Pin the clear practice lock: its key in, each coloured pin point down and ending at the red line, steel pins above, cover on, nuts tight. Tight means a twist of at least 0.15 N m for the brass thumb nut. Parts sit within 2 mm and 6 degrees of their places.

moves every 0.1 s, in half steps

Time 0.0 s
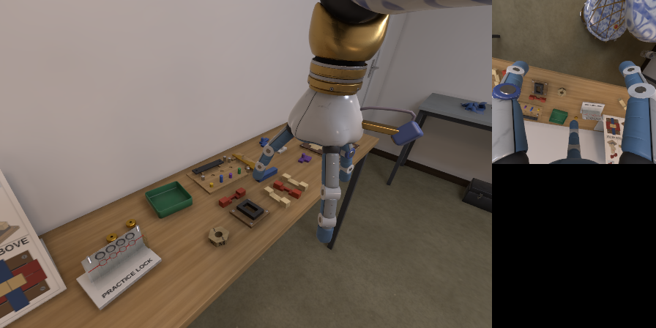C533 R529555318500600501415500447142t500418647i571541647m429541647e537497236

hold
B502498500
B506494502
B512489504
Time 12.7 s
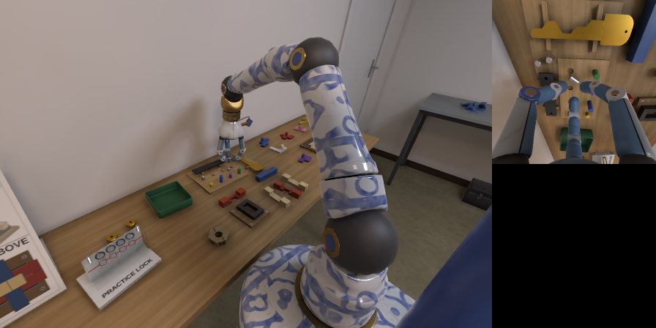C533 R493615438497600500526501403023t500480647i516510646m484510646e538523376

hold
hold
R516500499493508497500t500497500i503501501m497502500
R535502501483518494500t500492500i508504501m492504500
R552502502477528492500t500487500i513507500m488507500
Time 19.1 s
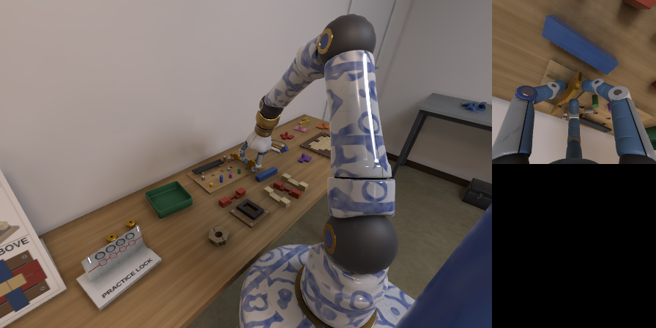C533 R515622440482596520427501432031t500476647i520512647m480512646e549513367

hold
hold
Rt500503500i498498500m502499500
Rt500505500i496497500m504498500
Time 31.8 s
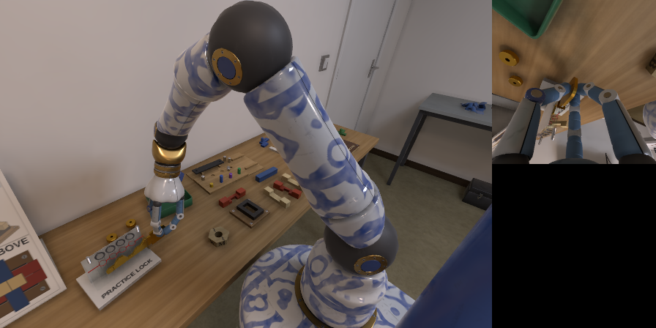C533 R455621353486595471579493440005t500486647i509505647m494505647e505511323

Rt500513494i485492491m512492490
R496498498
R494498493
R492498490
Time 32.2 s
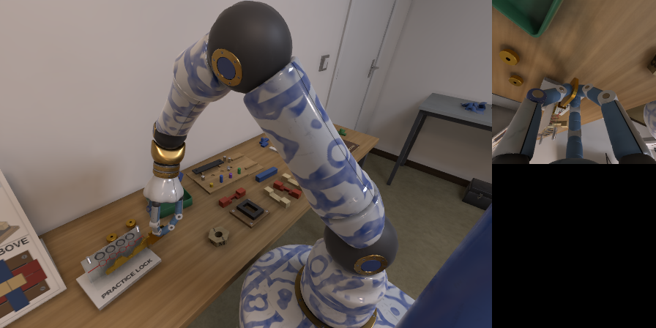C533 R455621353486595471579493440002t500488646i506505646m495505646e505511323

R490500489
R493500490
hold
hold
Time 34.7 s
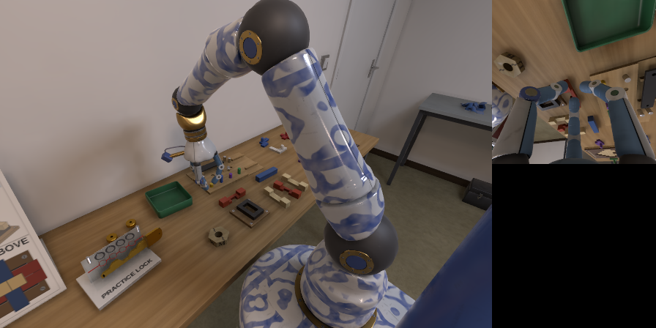C533 R480612396514599501505498600023t500480647i516509646m483510646e514509340

R546500568497400507500
R545500569495402506500
R542498570495402506500
R543498569493400506500
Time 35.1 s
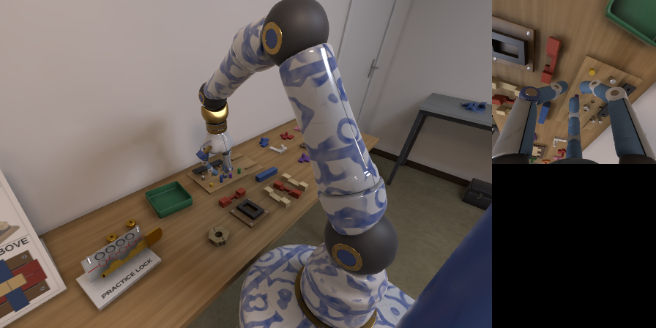C533 R489612412506600506435499576023t500480647i516509646m483510646e523508349

R543500569491400505500e530512549
R542500570491400505500
R541502568492402503500
R541504563493408501500
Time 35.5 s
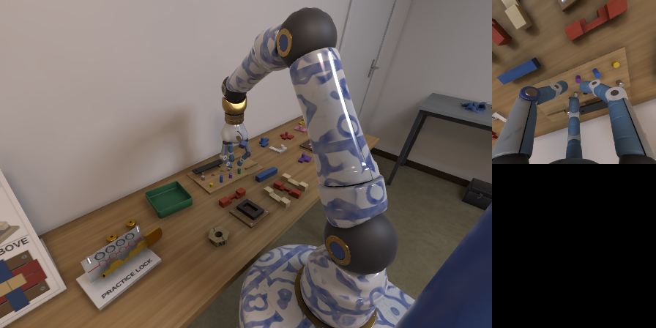C533 R499612427501600502401500511023t500480647i516509646m483510646e530512361

R528514544496436500500
R515524525497464501500
R507518510500484500500
hold
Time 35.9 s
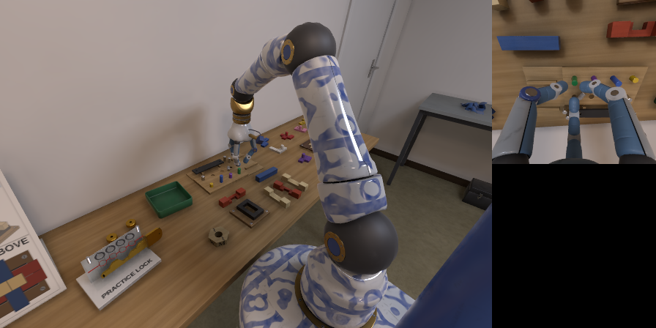C533 R503616434500600500403500477023t500480647i516509646m483510646e533517368

hold
hold
hold
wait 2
R498510499
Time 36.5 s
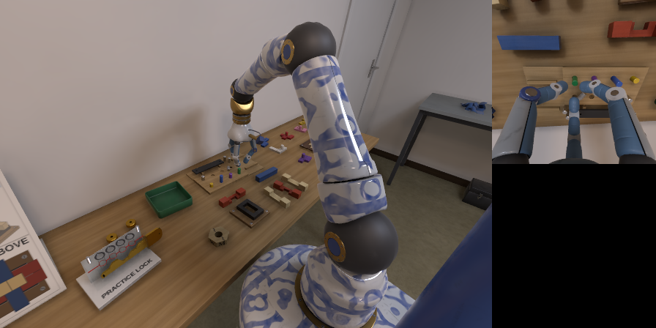C533 R503616434500600500403500478023t500480647i516509646m483510646e533516367

R498524499
R498532499
R498532499
R498526499
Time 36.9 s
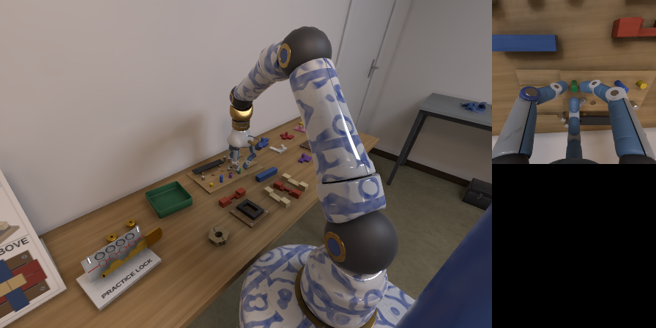C533 R503622433500600500403500478023t500480647i516509646m483510646e532519370

R501518498
hold
R500502500
hold
hold
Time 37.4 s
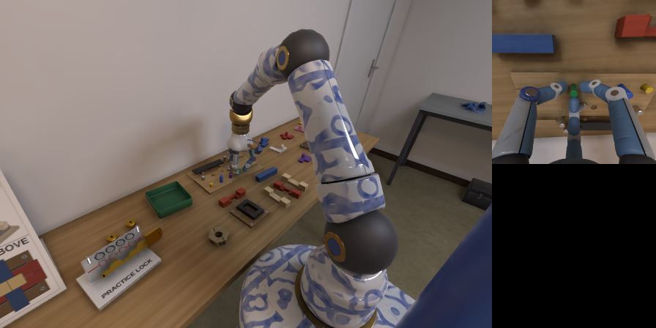C533 R503624433500600500403500478023t500480647i516509646m483510646e531519370

Rt500504500i498499500m502499500
Rt500506500i496498500m504497500
Rt500506500
Rt500506500i496498500m504497500
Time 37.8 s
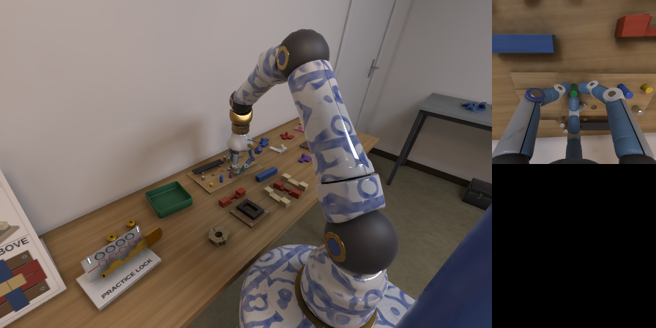C533 R503624433500600500403500478014t500486647i513508646m487508646e531519370

Rt500506500i496498500m504498500
Rt500506500i496498500m504498500
Rt500502499i499499499m501499499
Rt500505497i494496496m506496496
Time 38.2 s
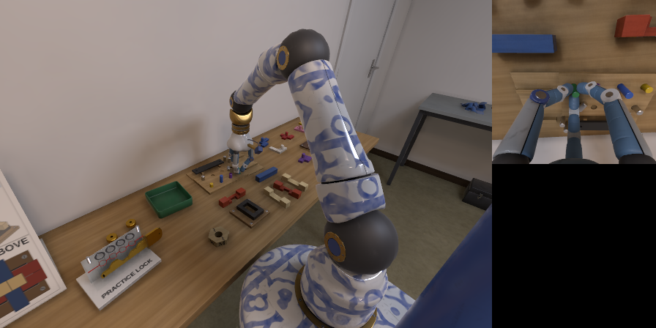C533 R503624433500600500403500478009t500490647i512507647m488507647e531519370

Rt500508495i489493493m511494493
Rt500510495i487493493m513493493
R500496500t500509495
R500478500
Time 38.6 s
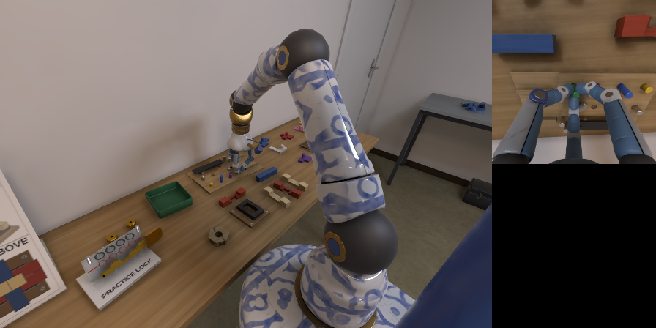C533 R503624433500600500403500478007t500491646i511506646m489506646e531519370

R496458498
R485446484500498500500
R469444468500494500500
R450454450500492500500
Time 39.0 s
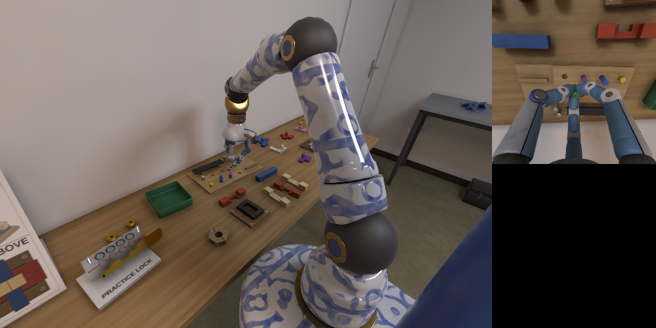C533 R498612428500600501403500475007t500491646i511506646m489506646e532515365

R438464438500490500500
R434470429498488499500
R434470429497488501500
R436472428499488502500
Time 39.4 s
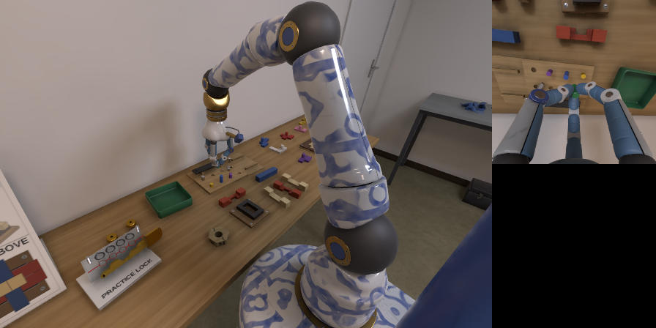C533 R483605413500600500406500466007t500491646i511506646m489506646e529510356

R437476427500488500500
R439480423498488499500
R442482420498490499500
R445482419500490500500
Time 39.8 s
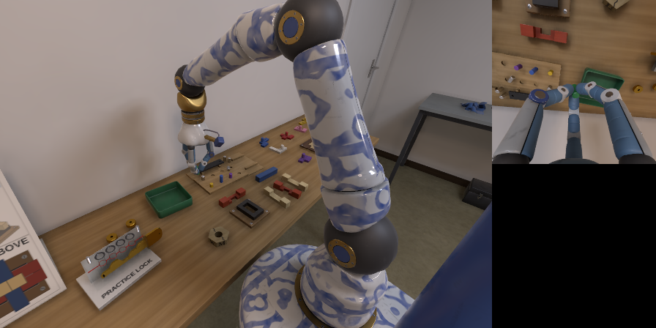C533 R470601395501600500409501458007t500491646i511506646m489506646e527506348

R443482418499488502500
R443486418497488501500i487495493m513494493
R446488417498488499500
R447488416500488500500
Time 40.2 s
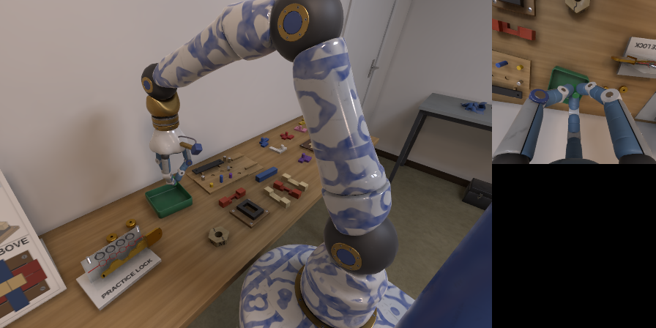C533 R458598377501600500413501450007t500491646i510507646m489506646e524505341

R448488416500488500500
R448490416499488502500
R449492415499488502500
R453496412500488500500
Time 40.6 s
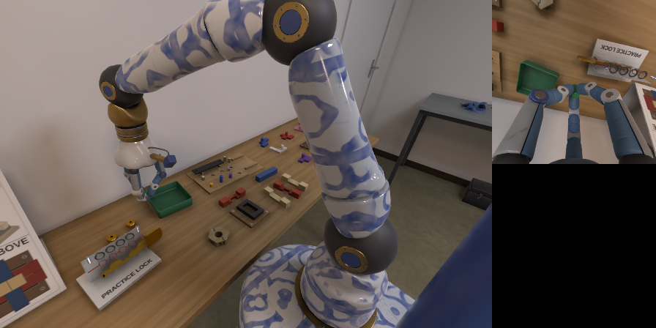C533 R447596357500600501418500442007t500491646i510507646m489506646e520505336

R457500412498488499500
R458502410497488501500
R461504409499488502500
R463506408500488500500
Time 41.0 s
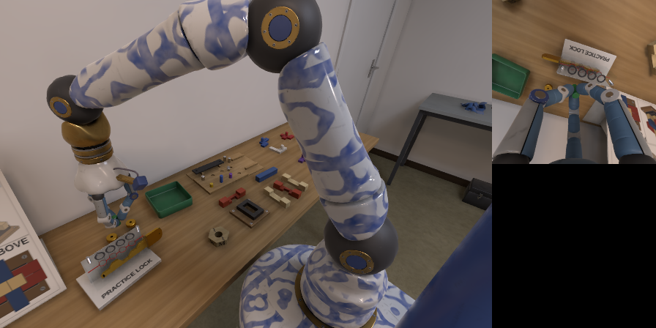C533 R438597337500600500424500435007t500491646i510507646m489506646e515507331

R467506419500490500500
R478516443499494502500
R489524471499496502500
R495518491
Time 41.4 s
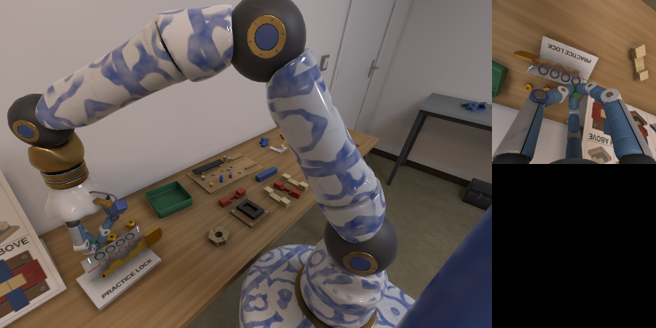C533 R434601326500600500427500432007t500491646i510507646m489506646e510509328

hold
hold
hold
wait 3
Rt500507496m513495493
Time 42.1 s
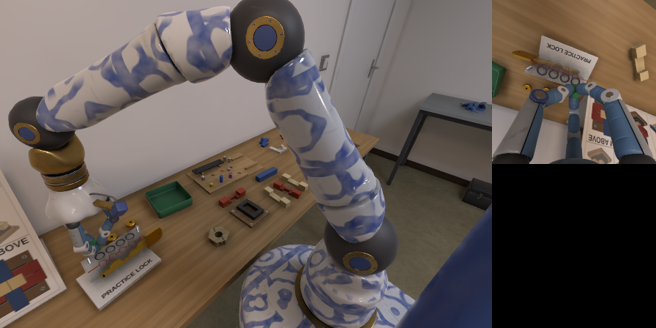C533 R433601326500600500427500432007t500491646i510507646m489506646e509509328

hold
hold
R501510498
R503520495
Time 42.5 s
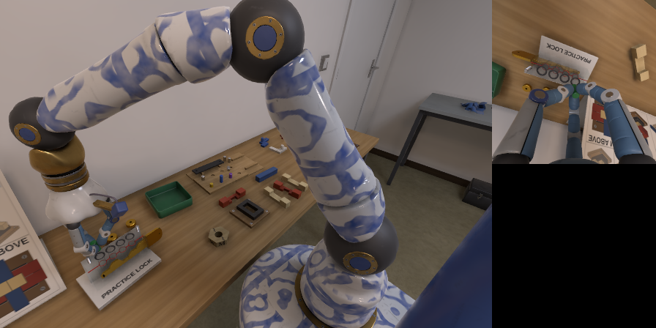C533 R434602326500600500427500432007t500491646i510507646m489507646e509509328

R502520496
R503516499
R502516501
R500516500
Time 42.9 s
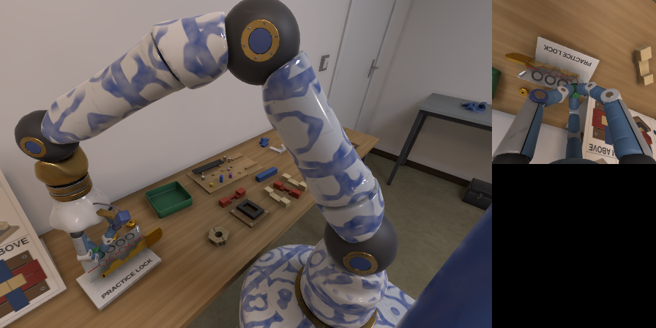C533 R434606326500600500427500432007t500491646i510507646m489507646e508510329

R500510500
hold
hold
Rt500505498i490496495m510496495
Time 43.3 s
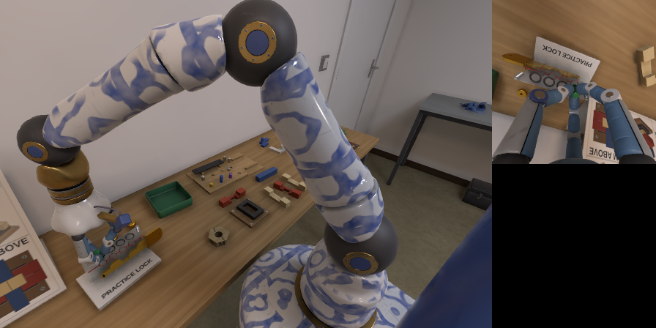C533 R434607326500600500427500432007t500491646i510507646m489507646e507510329

Rt500502499i496499498m504499498
Rt500499500i501500500m499500500
Rt500499500i501501500m499501500
Rt500498500i501501500m499501500
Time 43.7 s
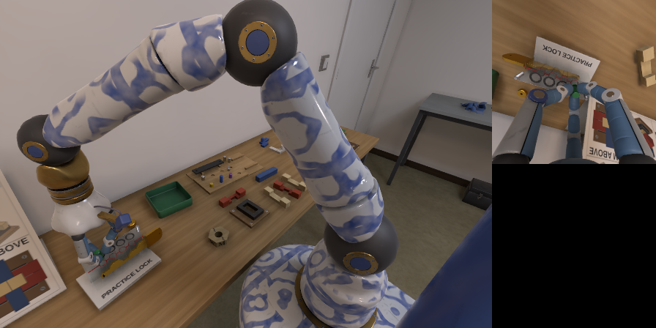C533 R434607326500600500427500432010t500490646i512507647m488507646e507510329

Rt500498500i502501500m498501500
Rt500493500i505503500m495503500
Rt500493500i505503500m495503500
Ri504502500
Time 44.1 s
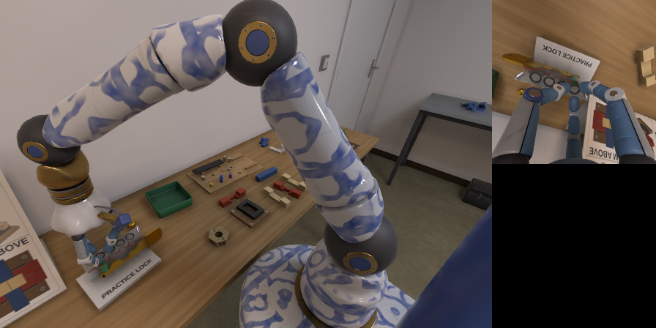C533 R434607326500600500427500432020t500483646i516510646m484509646e507510329

Rt500497500
R500496500m501500500
R500478500m501499500
R502458505500502500500i499499500
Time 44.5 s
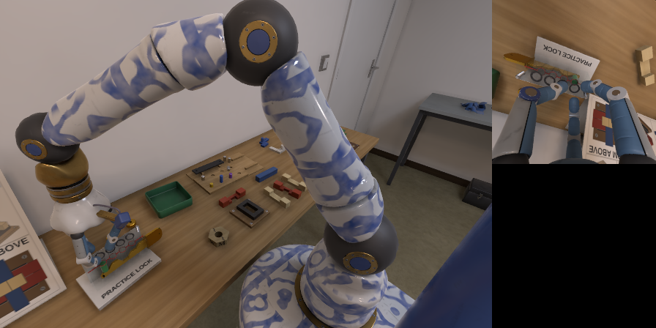C533 R434605326500600500427500432024t500481646i518510646m483510646e508510329

R517456530500508500500
R531464556500516500500
R542476577500522500500
R546488585499526497500
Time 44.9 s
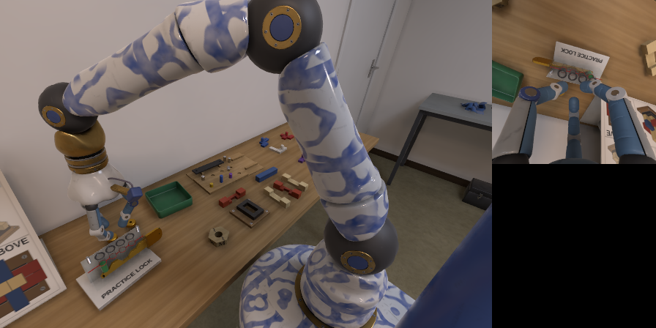C533 R440598337499600500420499440023t500481646i517510646m483510646e516506330

R549496589501526498500
R549500589500526500500
R549506589500526500500
R549510589501526498500
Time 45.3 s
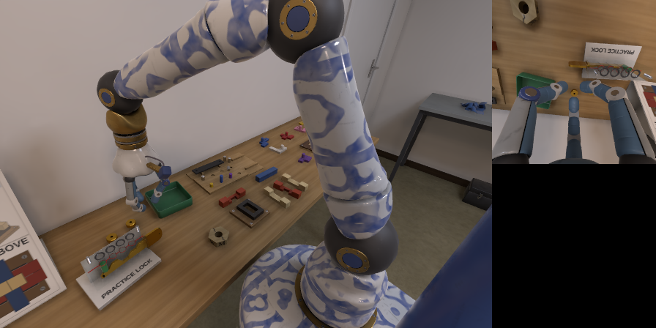C533 R450598357499600500409499458023t500481646i517510646m483510646e522504334

R549514589501526498500
R547514588500526500500
R548518586500526500500
R548520586503526499500
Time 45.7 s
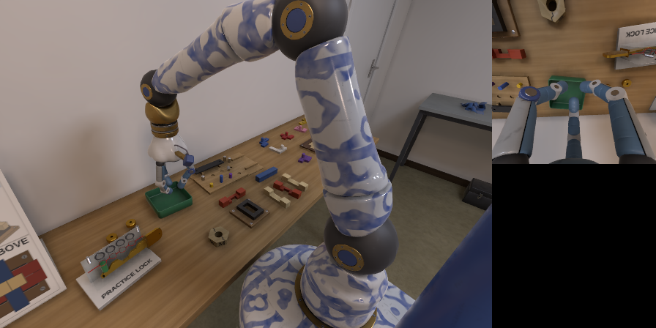C533 R459601374500600499403499474023t500481646i517510646m483510646e524504340

R548522586503526499500
R548526586500526500500e495512529
R546530585500524500500
R544534582503524499500
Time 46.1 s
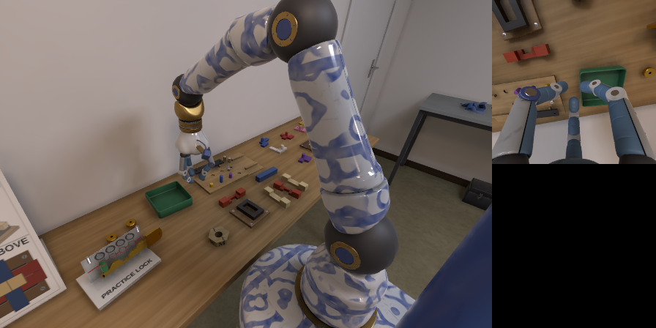C533 R471607396500600499400500496023t500481646i517510646m483510646e524507347

R544536580503524499500
R541536574500522500500
R526538548500514500500
R514536522502506501500
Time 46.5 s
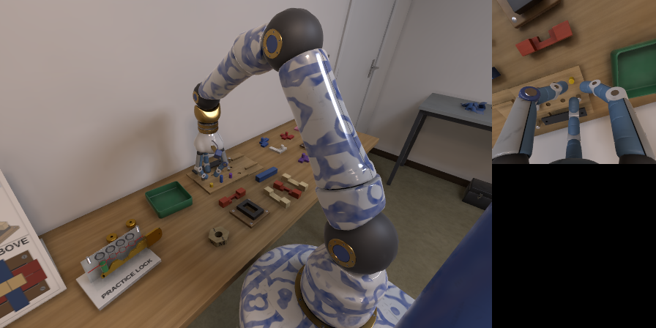C533 R479615411500600499401500511023t500481646i517510646m483509646e523512356

R506520507
hold
R498500499
hold
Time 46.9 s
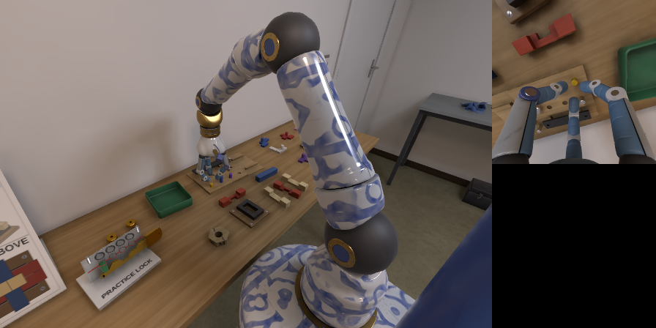C533 R480618412500600500401500512023t500481646i517510646m483509646e522513357

hold
hold
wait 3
R501510498
R501522498
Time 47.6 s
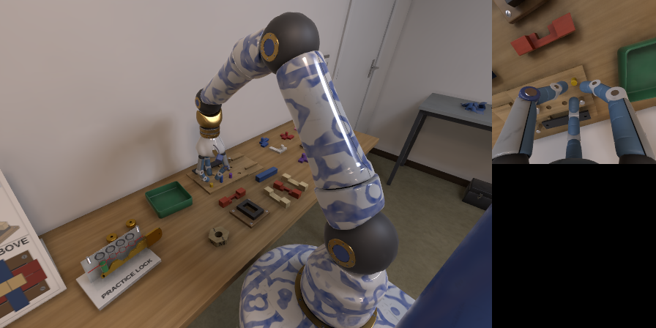C533 R480619412500600500401500512023t500481646i517510646m483509646e522514357

R501528498
R501530498
R500524500
R500516500
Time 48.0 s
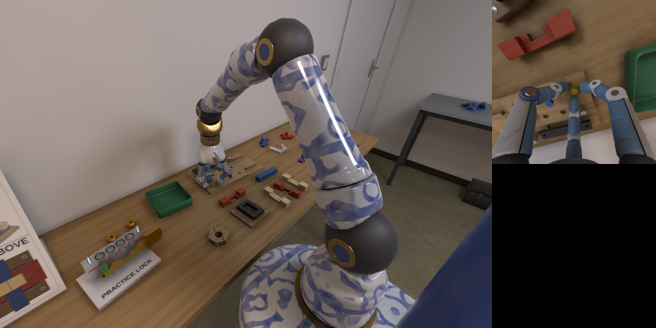C533 R480625412500600500401500512023t500481646i517510646m483509646e520516359

R500508500
hold
R500500500
hold
Rt500502500i498499500m502499500
Rt500505500i496498500m504498500
